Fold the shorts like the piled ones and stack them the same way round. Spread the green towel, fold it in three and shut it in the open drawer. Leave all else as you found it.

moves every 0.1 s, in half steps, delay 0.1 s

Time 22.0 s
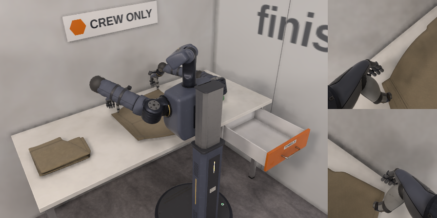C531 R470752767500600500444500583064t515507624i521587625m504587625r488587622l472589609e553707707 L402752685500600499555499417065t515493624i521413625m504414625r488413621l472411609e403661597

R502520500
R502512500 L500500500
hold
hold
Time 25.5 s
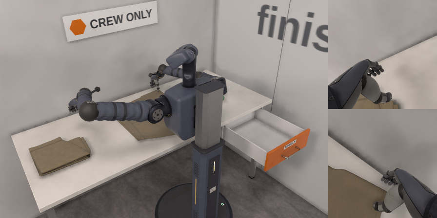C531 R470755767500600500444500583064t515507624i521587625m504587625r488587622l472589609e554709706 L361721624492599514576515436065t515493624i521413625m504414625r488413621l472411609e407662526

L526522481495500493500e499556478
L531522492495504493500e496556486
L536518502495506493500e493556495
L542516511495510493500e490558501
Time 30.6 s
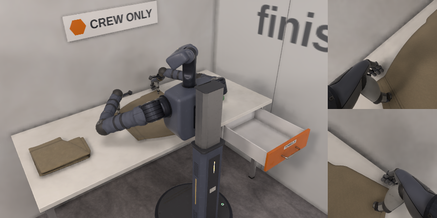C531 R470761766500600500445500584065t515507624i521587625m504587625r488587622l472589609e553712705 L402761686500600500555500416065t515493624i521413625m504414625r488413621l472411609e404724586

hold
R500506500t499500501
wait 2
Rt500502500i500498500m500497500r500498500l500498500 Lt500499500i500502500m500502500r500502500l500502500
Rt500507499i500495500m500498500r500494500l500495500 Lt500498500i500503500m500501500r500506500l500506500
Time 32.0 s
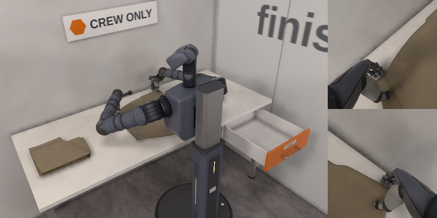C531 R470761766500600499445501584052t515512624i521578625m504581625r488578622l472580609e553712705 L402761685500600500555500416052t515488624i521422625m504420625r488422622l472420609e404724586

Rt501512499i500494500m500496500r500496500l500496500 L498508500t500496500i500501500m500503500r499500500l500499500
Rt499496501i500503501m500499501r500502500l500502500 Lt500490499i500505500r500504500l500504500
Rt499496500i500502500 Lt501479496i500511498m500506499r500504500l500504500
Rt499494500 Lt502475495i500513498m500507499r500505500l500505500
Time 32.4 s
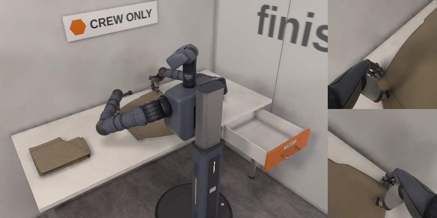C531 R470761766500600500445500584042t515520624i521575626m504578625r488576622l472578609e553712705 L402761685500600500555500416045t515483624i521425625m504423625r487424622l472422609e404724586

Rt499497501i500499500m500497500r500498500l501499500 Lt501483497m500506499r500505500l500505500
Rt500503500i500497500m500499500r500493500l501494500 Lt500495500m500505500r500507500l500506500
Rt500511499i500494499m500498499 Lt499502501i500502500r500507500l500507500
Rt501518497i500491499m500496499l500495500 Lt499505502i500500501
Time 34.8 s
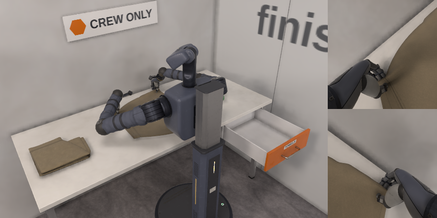C531 R470761766500600500445500584024t515530623i521568625m504569625r488566622l472568610e553712705 L402761686500600500555501416020t515468623i521434625m504432625r487433622l473431610e403723585

Rt503527489i499484495m500491497 Lt500500501i500501500m500501500r500505500l500505500
Rt502520492i499489497m500493498r500497500l500498500 Lt501494499i500504499m500502499r500506500
Rt500509497i500493498m500496500r500497500l500497500 Lt501490498i500506499m500503499r500505500l500505500
R500502502r500497500l500497500 Lt501485496i500508498m500505499
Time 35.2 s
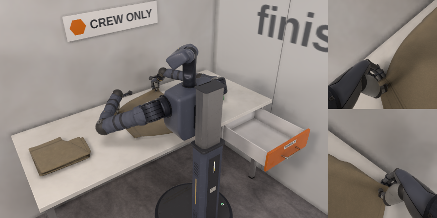C531 R470761766500600500445500584002t517544619i520560623m504562623r488562622l472565610e553712705 L402761685500600500555500416018t516467623i521435625m504434625r487437622l473435610e403723585

Rt500507498m500496500r500497500l500497500 Lt502482494i499510497m500506499r500502500
Rt500511496i499490498m500495499r500497500l500497500 Lt502477489i499514495m500508497r500502500l500502500
Lt502481491r500503500l500503500
Rt502522489i499484494m500492497r500498500l501498500 Lt503475486i500517493m500508497
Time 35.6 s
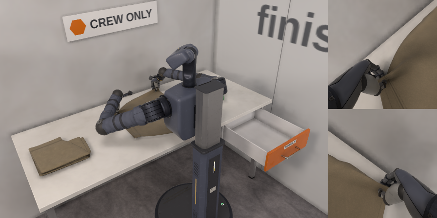C531 R470761766500600500445500584002t517543620i521559624m504560624r488559622l472561610e553712705 L402761686500600500555500416002t516456621i520440624m504439624r487440622l472438610e403723585

Ri500484494m500491497r500497500l501498500 L498502500t503475486i500518493r500502500
Rt503529484i500480492m501489496l500498500 Lt504471483i499520492m500509497l500501500
Rt504530482i499479490m501489495 Lt504470482i498521491m500510496r500502500l500501500
Rt503531481i497477490m501488495r500498500l500498500 Li498522491r500502500l500502500
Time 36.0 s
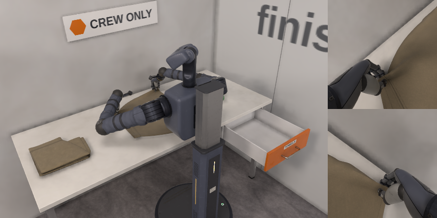C531 R470761766500600500445500584000t518545621i525559625m504558625r488556622l472558610e553712705 L402761685500600500555500416000t517455621i522440624m504440624r487442622l472440610e403723585

Rt502531481r500498500l500498500 Lt504470481i498523490m501511496r500502500
Rm500489495 Lt503469481r500502500l500502500
Rt504531481i499474489m500489495r500498500l500498500 Li493522491
Lt504470481i496524490m501510496r500502500l500502500
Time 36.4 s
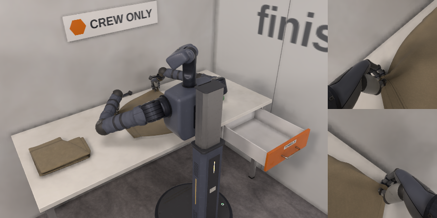C531 R470761766500600500445500583000t517546620i519561625m504557624r488554622l472556610e553712705 L402761685500600500555501416000t517453620i523440625m504442624r487444622l472442610e403723585

Rm501488495 Lt504470481
Rt504531480i500473488r500499500l500499500 Li499526489
Rt504532480
hold
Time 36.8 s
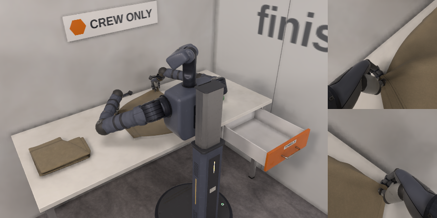C531 R470761766500600500445500583000t518546621i520560626m504556625r488552622l472554610e553712705 L402761686500600501555501416000t516453620i519438626m504442624r487446622l472444610e403723585

Rr500499500l500499500 Lt505469481i500527488m500511495r500501500l500501500
R502498500i499472488 L500500500
R503476496m501488494 L502488498
R505454493t503532479i499472487m501488494 L503474496t503469480i497528488m501511495
R507442491t503533479r500499500l501499500e517472510 L505466493t503469480r500501500l500501500
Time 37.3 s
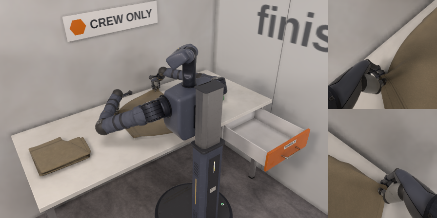C531 R470759766500600500445500584000t518546621i521560626m504556624r488551622l472553610e554711706 L402760685500600500555500416000t518452620i523438626m503443624r487447622l472445610e403722585

R508442487m501488495 L505466491
R510446485i499472487 L505470491m501512495
R512448484i499471487m501488494 L505470491
R514450482t503534479 L507472489i496529487
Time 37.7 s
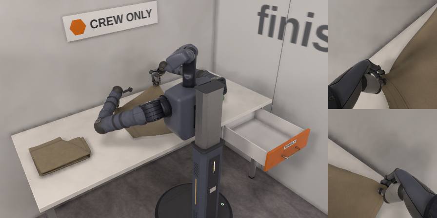C531 R472747763500600500445500584000t518546621i521560626m504555625r488551622l473553610e558706708 L403753684500600500555500416000t518452621i523438626m503443625r487448622l472446610e402720585

R515450478m501488494r500499500l500499500 L508472487t503468479r500501500l500501500
R515450474i499471486m501487494 L508472485
R517450474t503534478i499470486 L508472485m502511494
R519454472 L510474485
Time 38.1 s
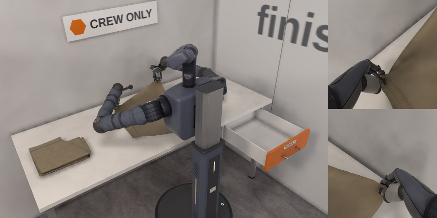C531 R475736758500600500445500584000t518546622i521561627m505556625r488550622l473552610e563702709 L405747681500600500555500416000t518452621i523438626m503444625r487448622l472446610e401718584

R521456471 L512476484
R521458471e525482503 L512478484
R520458469e525478503 L510478483
R522460467500500502500 L512478482500500500500
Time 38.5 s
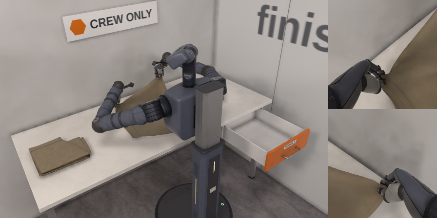C531 R480726752500600500445500584000t519546622i521561627m506556625r488550622l473552610e568699710 L407742678500600500555501416000t518452621i523438626m504444625r487449622l472447610e400716582

R522460467 L512478480502500502500
R524462467502500500500 L514478480
R524462463502500500500 L514480480502500502500
R525464461502500502500 L513480478
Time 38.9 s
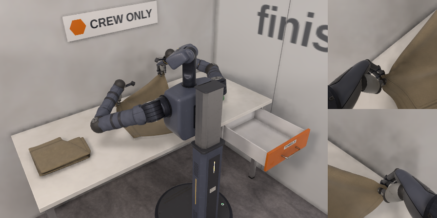C531 R484717745499600501445498584000t519546622i521561627m506556625r488550622l473552610e574696710 L410737674499600502555502416000t518452621i523438626m504444625r487449622l472447610e399715580

R525466461 L513482478502500502500
R527470460 L513482478
R527472460502500500500 L515484476502500500500
R527474460502500502500 L515486478502500502500e494490485
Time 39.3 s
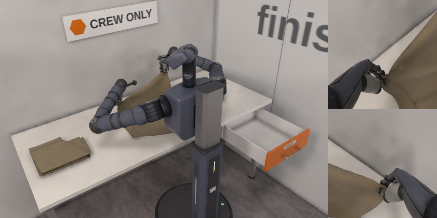C531 R490710736498600503445496584000t519546622i521561627m506556625r488550622l473552610e579694709 L413733669497600503555504417000t518452621i523438626m504444625r487449622l472447610e398714577

R527476458502500502500 L515488476502500502500
R529478456504500503500 L515488476504500503500
R529480456506500503500e530486494 L517488476506500503500
R531482456506500503500 L517490476506500503500
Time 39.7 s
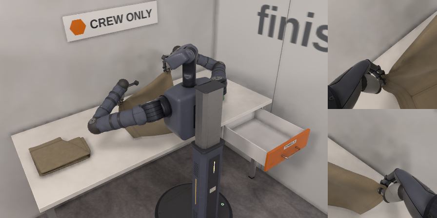C531 R496705727496600506445493583000t519546622i521561627m506556626r488550622l473552610e585692709 L416730664496600506555508417000t518452621i523438626m504444625r487449622l472447610e397712573

R531484454504500503500 L515492474506500503500
R531486454504500503500 L515492474505500505500
R531486454504500503500 L517492474505500505500
R533488454506500503500 L519494474506500503500
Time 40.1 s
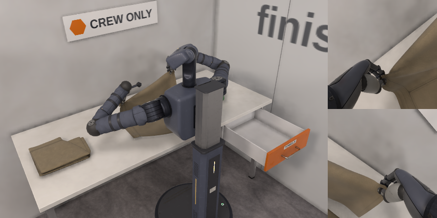C531 R503701717493599511446487583000t519546622i521561627m506556626r488550622l473552610e592690707 L420728659492599511554513417000t518452621i523438626m504444625r487449622l472447610e396712568

R527492458504498503500 L515496478
R515496478502500502500 L508498487502500502500
R503498496
R498500502
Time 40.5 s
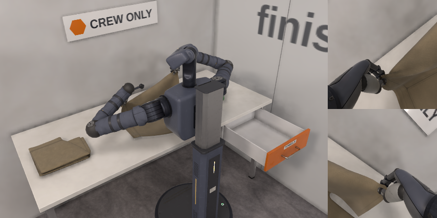C531 R508699709490598514446482582000t519546622i521561627m506556626r488550622l473552610e596690706 L423727654491599514554517418000t518452621i523438626m504444625r487449622l472447610e396712565

hold
hold
hold
hold
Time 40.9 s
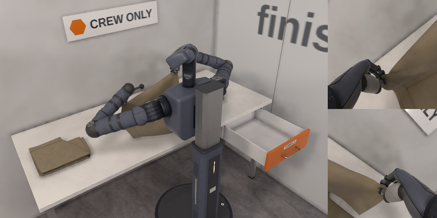C531 R508699709490598514446483582000t519546622i521561627m506556626r488550622l473552610e596690706 L423727654490598515554518418000t518452621i523438626m504444625r487449622l472447610e396712565

L500498500
hold
hold
hold
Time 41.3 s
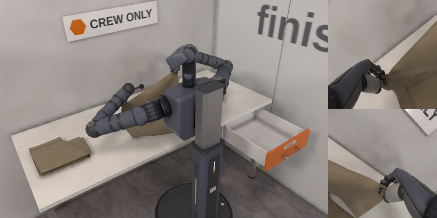C531 R508699710490599514446483582000t519546622i521561627m506556626r488550622l473552610e596690706 L423727654490598515554518418000t518452621i523438626m504444625r487449622l472447610e396712565

hold
hold
hold
hold
